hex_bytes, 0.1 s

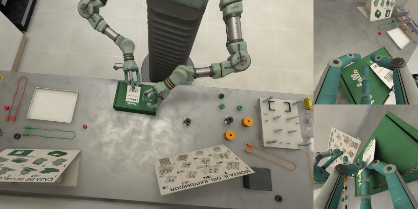R -111 1034 434, 17 31 -93, 3 95 32, 3, tips 0 -9 147, 8 5 146, -8 5 146. L -34 987 324, -73 53 -44, -66 -72 22, 26, tips 0 21 146, 18 -10 146, -18 -10 147. Base. Camera 1149, 2 95 30, 100 -2 0

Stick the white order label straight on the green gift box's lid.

809804802800800800FB68008008008008008008008008007C3879901800800800D15800800800800800800800800800800800800
